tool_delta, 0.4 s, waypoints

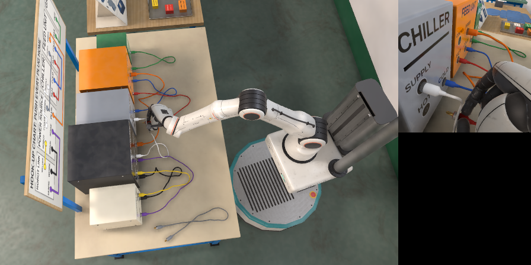R -222 1634 717, -46 89 -6, -13 0 99, 0, tips 25 52 155, 26 79 157, 9 64 89, -15 62 79, -31 60 72. Base. Camera 1683, 2 93 38, 100 -3 0

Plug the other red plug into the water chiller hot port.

R509498508500496500500t501511495i502490495m500500500r500500499l501500500 B500500500
